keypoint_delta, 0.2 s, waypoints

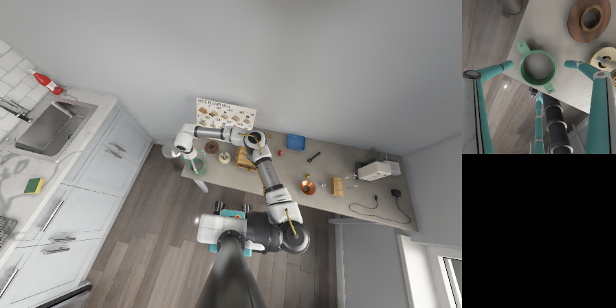R -238 974 369, 0 100 -1, 97 -1 -25, 125, tips 0 -69 199, 60 34 200, -60 34 200. Base. Camera 1074, 0 91 41, 100 0 0

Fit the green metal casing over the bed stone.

R496512499492499500502502505t500500500i500500500m500500500 B500500500
